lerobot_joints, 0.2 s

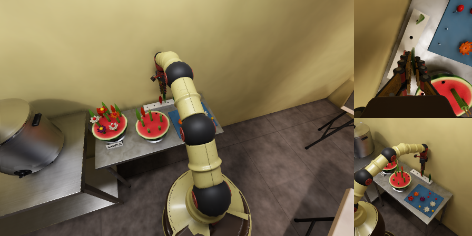R joints 21 51 15 52 0 62 62, 768 -280 191, 0 0 -100, -99 -13 0, 6. Torso joints 299. Camera 41 143 982, 47 -36 -81, -60 -80 0
{"j1.pos": 20.9, "j2.pos": 50.7, "j3.pos": 14.8, "j4.pos": 51.8, "j5.pos": 0.0, "j6.pos": 62.1, "j7.pos": 61.7, "grip.pos": 5, "t1.pos": 299.4}

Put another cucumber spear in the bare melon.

{"j1.pos": 19.8, "j2.pos": 47.9, "j3.pos": 15.9, "j4.pos": 54.3, "j5.pos": 0.1, "j6.pos": 61.4, "j7.pos": 45.2, "grip.pos": 0, "t1.pos": 299.4}
